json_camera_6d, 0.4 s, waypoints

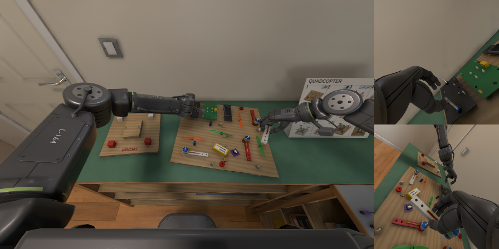R 319 22 493, -3 63 78, -86 -41 30, 14, tips 13 27 104, 20 54 105, 5 53 105, -8 36 47, -18 35 43. L 24 -105 686, 5 32 95, -14 94 -31, 32, tips 13 -17 104, 20 -62 105, 5 -61 105, -8 -34 56, -18 -33 50. Base. Head 0 50. Camera 565, 0 -64 -77
{"right": {"position": [0.319, 0.022, 0.493], "rotation": [-0.507, 0.657, -0.557, -0.861, -0.412, 0.297], "gripper": 0.014, "thumb": [0.013, 0.027, 0.104], "index": [0.020, 0.054, 0.105], "middle": [0.005, 0.053, 0.105], "ring": [-0.008, 0.036, 0.047], "little": [-0.018, 0.035, 0.043]}, "left": {"position": [0.024, -0.105, 0.686], "rotation": [0.989, 0.116, -0.096, -0.141, 0.942, -0.306], "gripper": 0.032, "thumb": [0.013, -0.017, 0.104], "index": [0.020, -0.062, 0.105], "middle": [0.005, -0.061, 0.105], "ring": [-0.008, -0.034, 0.056], "little": [-0.018, -0.033, 0.050]}, "base": [0.000, 0.000, 0.000], "head": [0.002, 0.871]}

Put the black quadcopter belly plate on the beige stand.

{"right": {"position": [0.318, 0.022, 0.493], "rotation": [-0.517, 0.655, -0.551, -0.855, -0.421, 0.302], "gripper": 0.000, "thumb": [0.013, 0.037, 0.100], "index": [0.019, 0.048, 0.103], "middle": [0.005, 0.048, 0.103], "ring": [-0.008, 0.035, 0.047], "little": [-0.018, 0.035, 0.043]}, "left": {"position": [0.024, -0.079, 0.717], "rotation": [0.989, 0.117, -0.096, -0.141, 0.941, -0.306], "gripper": 0.031, "thumb": [0.013, -0.017, 0.104], "index": [0.020, -0.062, 0.105], "middle": [0.005, -0.061, 0.105], "ring": [-0.008, -0.034, 0.056], "little": [-0.018, -0.033, 0.050]}, "base": [0.000, 0.000, -0.001], "head": [0.001, 0.871]}
